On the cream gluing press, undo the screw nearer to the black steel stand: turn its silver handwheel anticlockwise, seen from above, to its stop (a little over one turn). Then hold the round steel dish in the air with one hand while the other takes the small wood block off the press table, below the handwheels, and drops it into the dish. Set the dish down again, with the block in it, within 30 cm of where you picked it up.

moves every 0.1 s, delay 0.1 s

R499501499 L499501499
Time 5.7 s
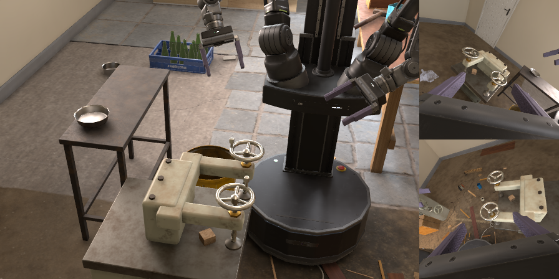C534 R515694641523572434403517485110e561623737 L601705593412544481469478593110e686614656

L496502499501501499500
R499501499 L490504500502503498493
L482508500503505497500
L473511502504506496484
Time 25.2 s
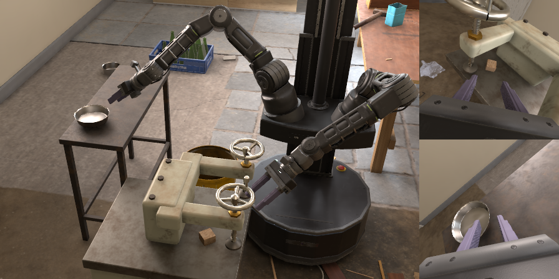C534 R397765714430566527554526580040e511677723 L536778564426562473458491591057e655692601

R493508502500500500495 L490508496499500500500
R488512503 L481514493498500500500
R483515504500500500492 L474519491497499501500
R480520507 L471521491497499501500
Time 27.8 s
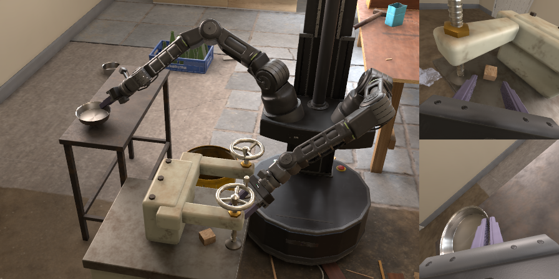C534 R384773718428565522551529581006e504689726 L518790559426559468458496591057e639709598

R520479481497490502500
R525483477498487501500
R529486473499485500500
R532489469499483500500e525472498
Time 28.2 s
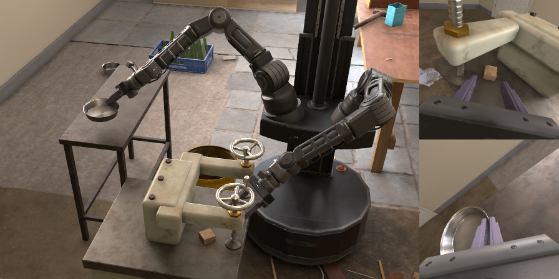C534 R396764707424565504532532589006e514677727 L518790559426559468458496591057e639709598

R534491469499482500500e526476500
R535491469500482500500e526482504
R535490469500481500500e526486507
R535490468499481500500e525489509
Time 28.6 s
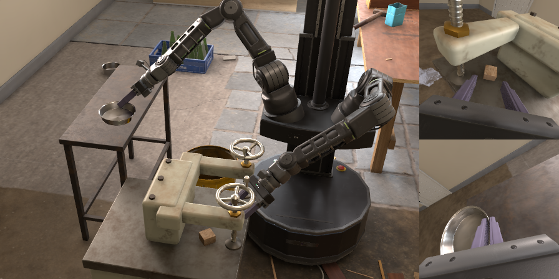C534 R412760693426565482505532595006e525668728 L518790559426559468458496591057e639709598

R534490469499482500500e524491509
R535490469499482501500e523492508
R535489469499481501500e522492505
R536489469499481500500e521492503
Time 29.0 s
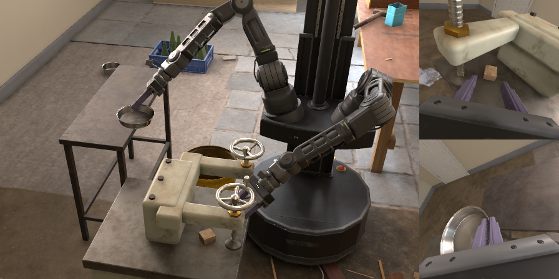C534 R426757682433565465482531593006e535663729 L518790559426559468458496591057e639709598

R535489469499482500500
R536490470499482500500
R536489470499481500500
R537489470499481500500 L500502499500500500504
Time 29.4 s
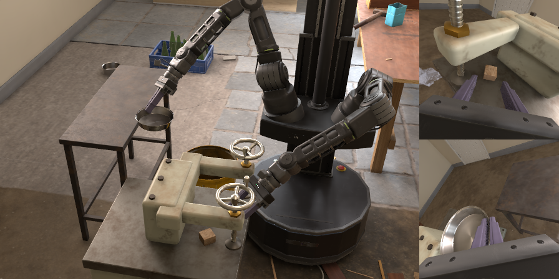C534 R442753669446565447456532584006e543659728 L518790559426559468458496591057e639709598

R537489470499482500500 L495505497
R537489470499482500500 L488509495499499501505
R536489470499481500500e510501505 L479516493498499501500
R536489471499481500500 L473523490498499501500
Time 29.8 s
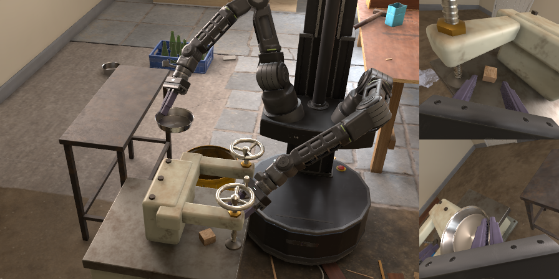C534 R458748656462565434434531569006e548658728 L512794557426558467457497590062e634714599

R536489472499482499500 L470525490498498501500
R535489473499483499500 L472525488
R530491477499485500500 L476523489498498500500
R524492482499488500500 L481518490
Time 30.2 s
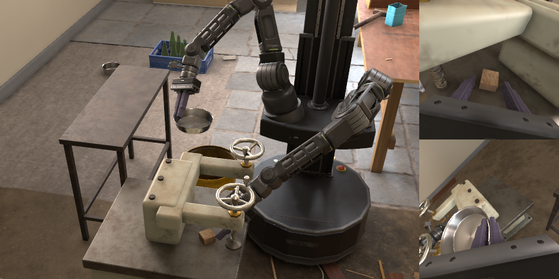C534 R474744644482565427418532548006e550657728 L499806553427557463455500589062e618725606

R517494487499492500500 L487513492499499501500
R510496492499495499500 L491506495
R505498495 L495504496
hold
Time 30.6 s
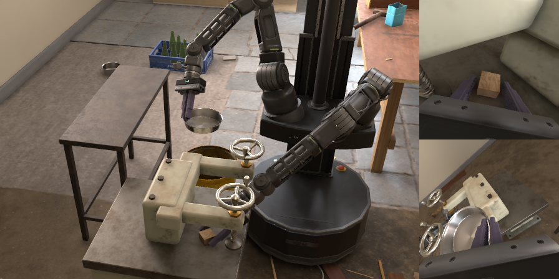C534 R478743641487565425415532542006e550657728 L496808551426556462455500589062e611729611

hold
hold
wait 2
R501500499499500499500 L499501498
hold
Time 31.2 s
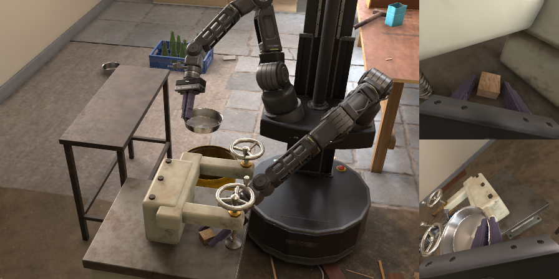C534 R478743641487565425416533542006e550657728 L496808551426556462454500589062e611730612

hold
hold
L499501499500500500460
L499501499500500500460
L499502498500500500460
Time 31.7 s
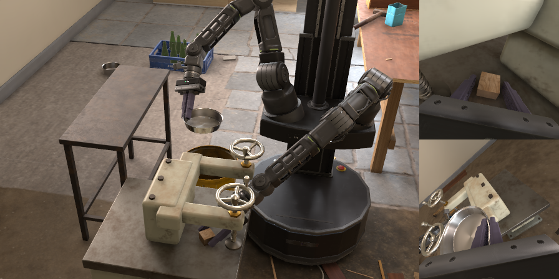C534 R478743641487565425416533542006e550658728 L496808551426556462454500589059e611730612

L499501498500500500460
L499501499500500500460
L499501498500500500460
L500501498500500500490
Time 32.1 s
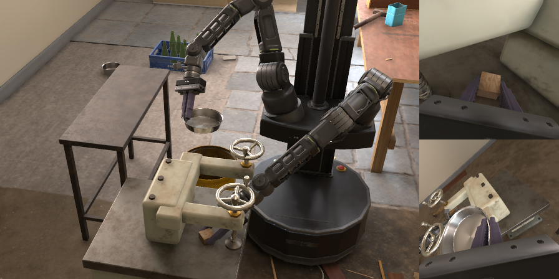C534 R478743641487565425416533542006e550658728 L496808551426556462455500589042e611730612

L500501498500500500490
L499501498500500500490
hold
hold
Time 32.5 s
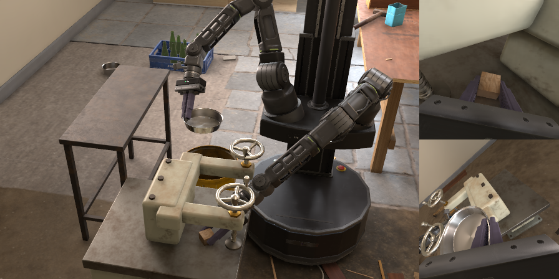C534 R478743641487565425416533542006e550658728 L496808551426556462455500589042e611730612

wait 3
L502500500
L506497501501501501500
L510491504501503501500
L515485508501504501500
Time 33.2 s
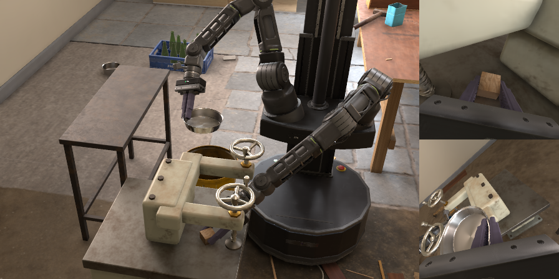C534 R478743641487565425416533542006e550658728 L498807552426556463455500589042e617729607

L522478511501506502500
L528473513501508502500
L532469514502509501500
L534467515502510499500
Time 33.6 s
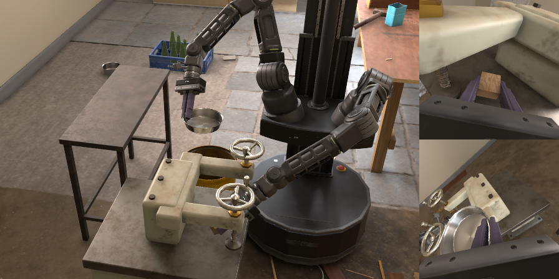C534 R478743641487565425416533542006e550658728 L509796557421554470464498593042e636718598

L534465514502511498500
L532461513503512498500
L528458512502511498500
R500500500 L524455512501511497500
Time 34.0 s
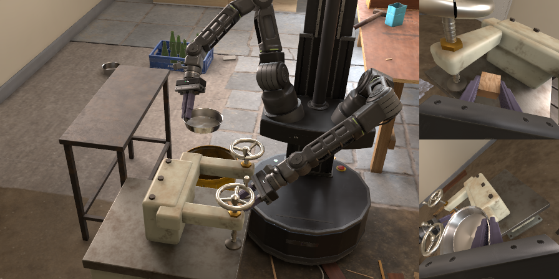C534 R478743641487565425416533542006e550658728 L524776564418556486481497598042e645694601

L518452511501511496500
L511449509501510496500e497457530
L503449508500510497500e496468526
L497450507499510497500e491475524
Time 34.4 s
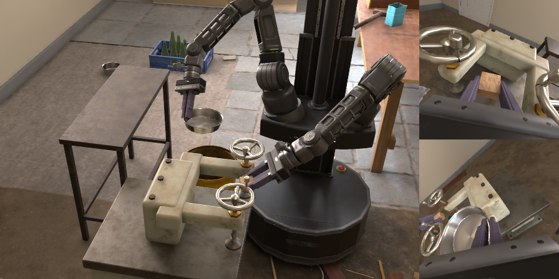C534 R478743641487565425416533542006e550658728 L530757568420560497494497600042e644675613

L489451510499510496500e487482521
L483455514499510496500
L478462522499509496500
L476470531499509497500
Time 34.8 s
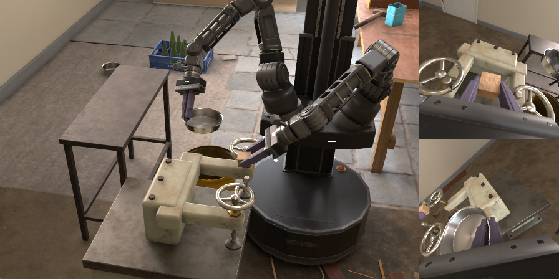C534 R478743641487565425416533542006e550658728 L523734576424565509511499599042e637670621

L476478539499509497500
L478484544499508497500
L479488547499508497500
L479492549499508497500
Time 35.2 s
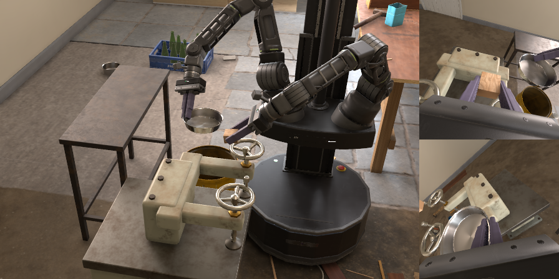C534 R478743641487565425416533542006e550658728 L513725595429569517524500597042e631667628

L480495550499507497500
L481495550499507497500
L482496549500507497500
L482499547500506497500
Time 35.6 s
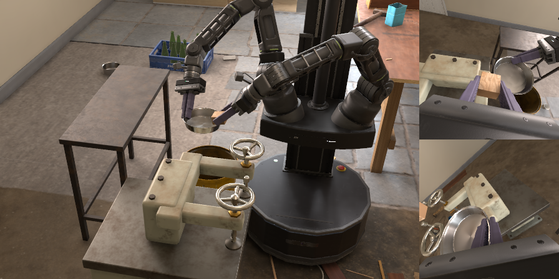C534 R478743641487565425416533542006e550658728 L504723618435572524535500594042e624665636

L484504541500505498500
L486511532500504499500
L488518520500503500500
L490525512500502500500
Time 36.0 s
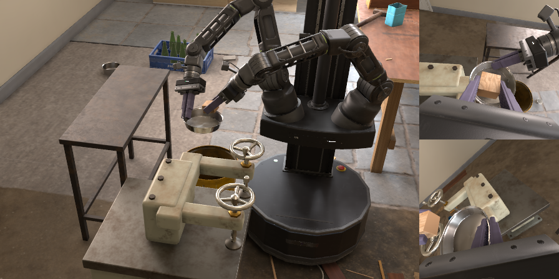C534 R478743641487565425416533542006e550658728 L497728633439574527541500591042e618667640

L493526506
L495524502
L496517500
L498511500
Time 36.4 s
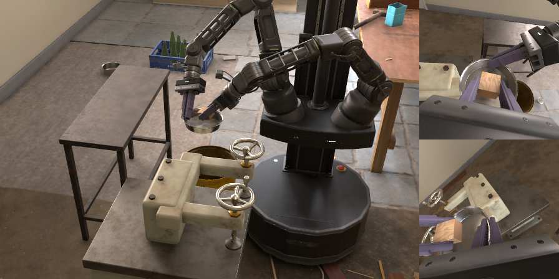C534 R478743641487565425416533542006e550658728 L495737635439574528541500591042e615670639

hold
L500501499
hold
hold
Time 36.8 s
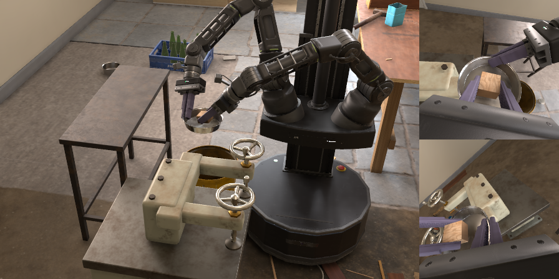C534 R478743641487565425416533542006e550658728 L494739636439574528541500591042e615670639

hold
hold
L501500499
L501500500
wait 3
L501500499500500500517
hold
hold
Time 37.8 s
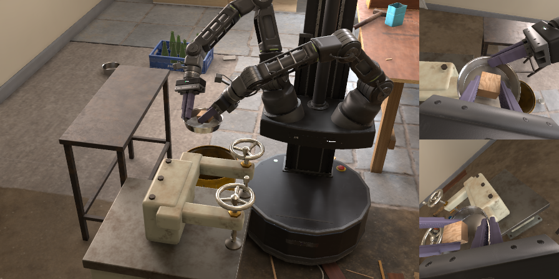C534 R478743641487565425416533542006e550658728 L495738636439574528541500591042e615670639

hold
hold
hold
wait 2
L501497498
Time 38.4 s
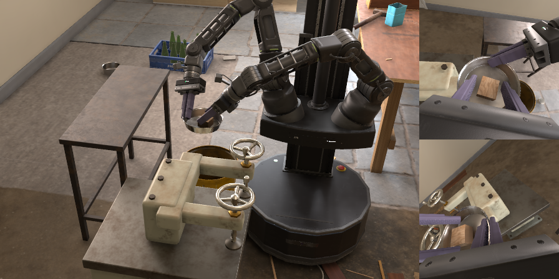C534 R478743641487565425416533542006e550658728 L495738636439574528541500591059e615670639

L502492498
L505484497
L508477496
R497500502500502500500 L513471495
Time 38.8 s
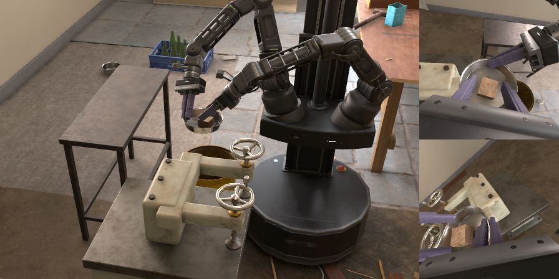C534 R478743642487565425416533543006e550658728 L497730635439574528541500591059e617668640

R491502506500505500500 L519467493
R483504511499508499500 L525467491
R476506517499512499500e499502504 L529470491
R469508522500515499500e500502504 L528476492500500499500
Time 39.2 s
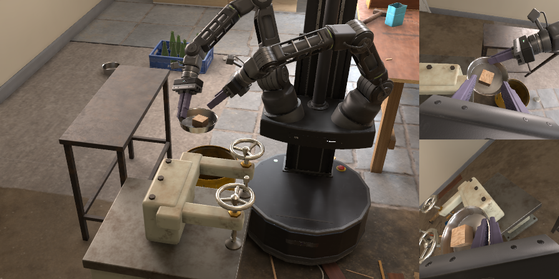C534 R471745647478564427421533552006e550658729 L507717632438574527541500591059e627661642

R465508525500517500500e498502502 L526482493
R463509527500518500500e497501501 L519489494
R464509527500519499500e494501501 L512493496
R464510527500519499500 L505498498
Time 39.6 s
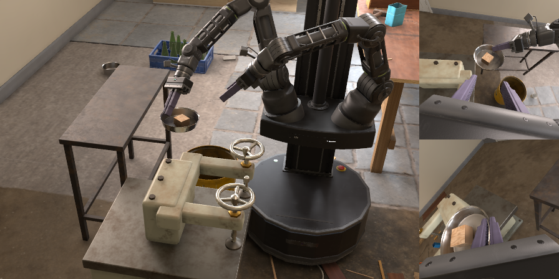C534 R454749659459565436439533572006e547658729 L515711630439574527541500591059e635657642

R464509528500518500500
R464509528500518500500
R464509528500519500500
R464509528500519500500
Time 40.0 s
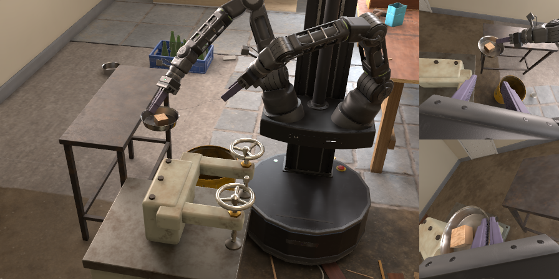C534 R438753672442565450462533587006e541660729 L516711630439574527541500591059e635657642

R464508528500518500500
R464509528500518500500
R465509528499518500500
R466508528499518500500
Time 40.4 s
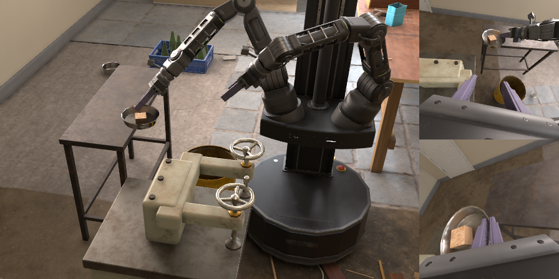C534 R421758685431565469488532594006e533664729 L516711630439574527541500591059e635657642

R466508528500518500500
R466508528500518500500 L501500498
R466508528499519500500e477514496
R466508528499518500500e477516497
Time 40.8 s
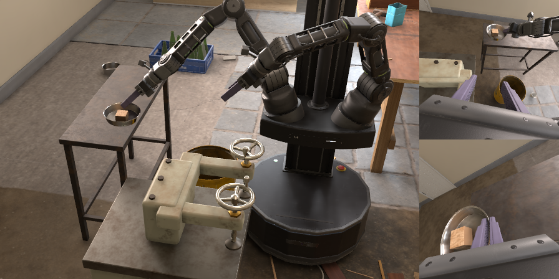C534 R404763700425566492519532593006e522669727 L516710630439574527541500591059e635657642

R465507528500518501500e476519498
R466507528500518501500e476523500
R467507527499518501500e476526501
R470510524499516501500e477528502
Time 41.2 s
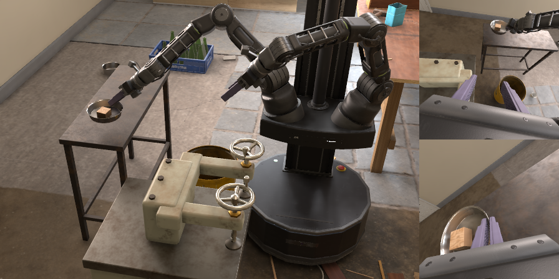C534 R391767712425566512541532585006e511679726 L516710630439574527541500591059e635657642

R475513520500512501500e479529502
R481516515500508501500e484526501
R487518510501505500500
R493516505502502500500
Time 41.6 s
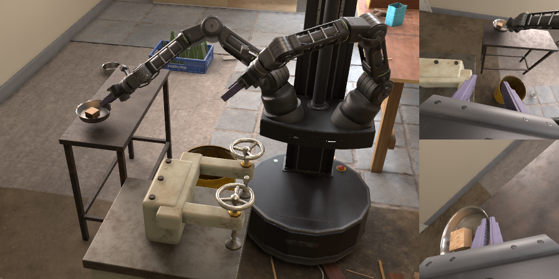C534 R382776720429566524554529579006e502691725 L516710630439574527541500591059e635657642

R497513502503501499500
R499508500502500499500
R500504498502499499500
R501503499502500499500
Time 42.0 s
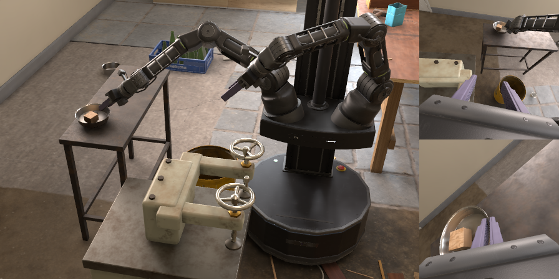C534 R381779720430567526554526580006e500695725 L516710630439574527541500591059e635657642

hold
hold
R501499499500500499500
hold
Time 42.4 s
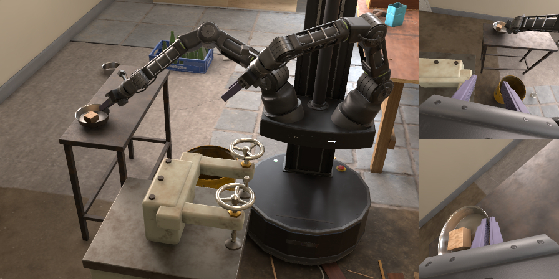C534 R381779720431567526555526579006e500695725 L516710630439574527541500591059e635657642

hold
hold
R501499499500500499500
hold
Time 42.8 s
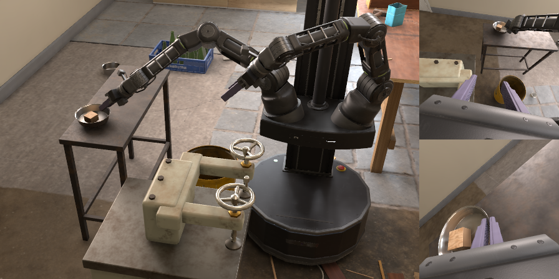C534 R381779720431568526555526579006e500695725 L516710630439574527541500591059e635657642

R501499499500500500500
hold
hold
R500500500501500501518
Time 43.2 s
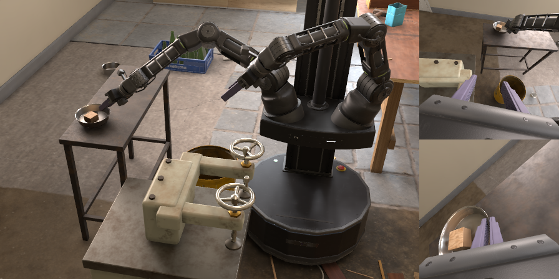C534 R381779720431568526555526579006e500695725 L516710630439574527541500591059e635657642

hold
hold
R500500500500500500500
hold
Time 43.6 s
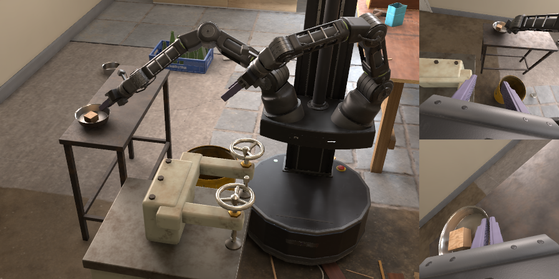C534 R381779720431567526555526579015e500695725 L516710630439574527541500591059e635657642

R501500498
hold
hold
R501499499501500500500
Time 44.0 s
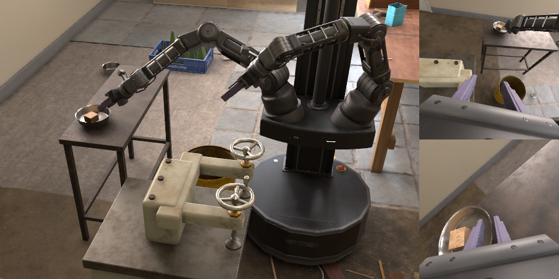C534 R381779720431567526555526579024e500695725 L516710630439574527541500591059e635657642

R504498498502499501500
R508494496
R514487494
R520480491500500501522
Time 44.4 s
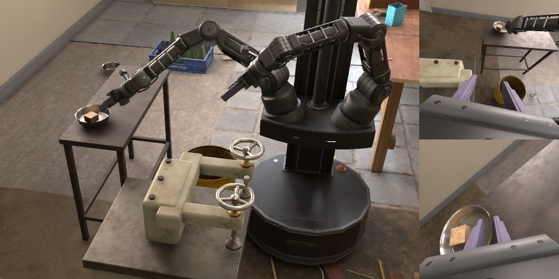C534 R385776719430566526554526580024e503690725 L516710630439575527541500591059e635657642

R524473490
R525472490
R523473491e520467488
R518478493
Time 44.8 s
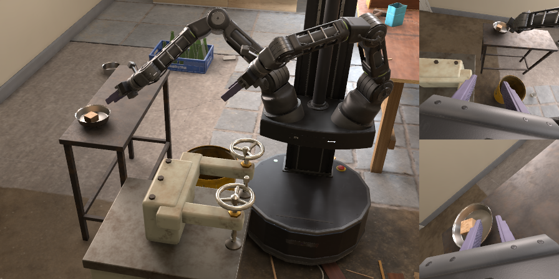C534 R395764715429565526554526580042e511676722 L516710630439575527541500591059e635657642

R512485494500500499500
R506492496
R502496498
hold
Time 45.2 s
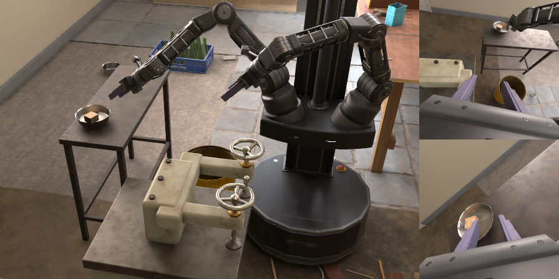C534 R399759713430566526554526580046e515671719 L516710630439574527541500591059e635657642

hold
hold
R501500499
hold
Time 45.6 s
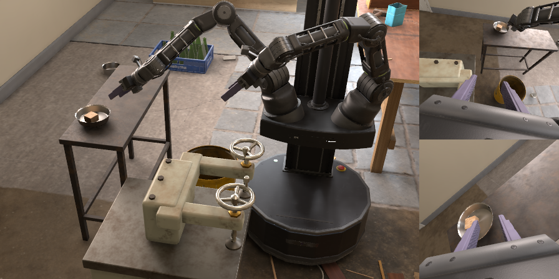C534 R399759713430566526554526580046e515671719 L516710630439574527541500591059e635657642

hold
hold
hold
hold
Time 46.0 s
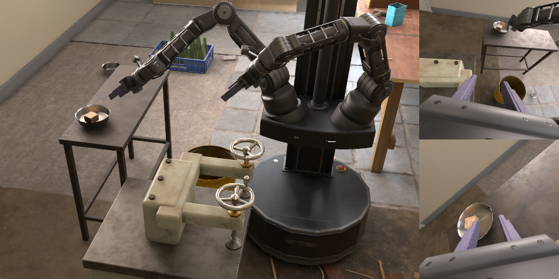C534 R399759713430566526554526580046e515671719 L516710630439574527541500591059e635657642

hold
R500500499
done
